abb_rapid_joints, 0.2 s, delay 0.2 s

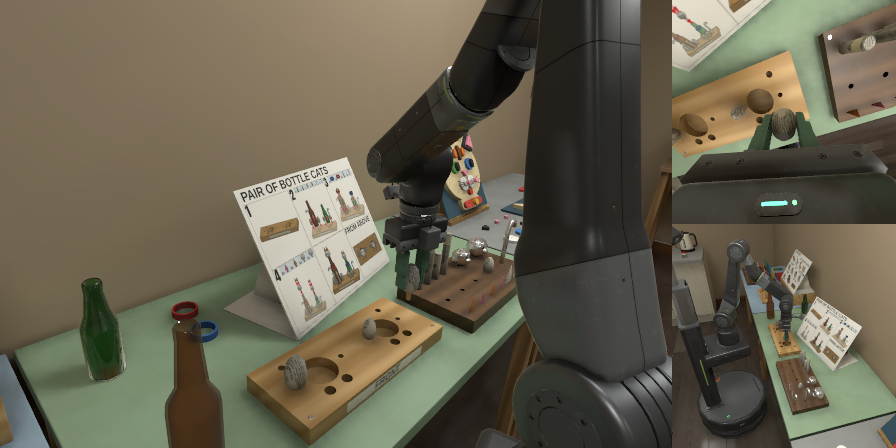R joints 33 26 102 0 52 -7, 358 -274 123, 0 0 -100, -44 -90 0, 33. Torso joints 377. Base. Camera 124 390 483, 48 -80 -35, -85 -53 5
MoveAbsJ [33.2,26.0,101.5,-0.2,52.4,-6.8], vmax, fine, tool0;
g_MoveTo 32.7;
Set_torso [376.5];
Set_base [0.0,0.0,0.0];

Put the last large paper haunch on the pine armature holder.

MoveAbsJ [18.2,22.1,106.8,0.3,51.1,7.9], vmax, fine, tool0;
g_MoveTo 27.8;
Set_base [-0.1,0.1,0.0];
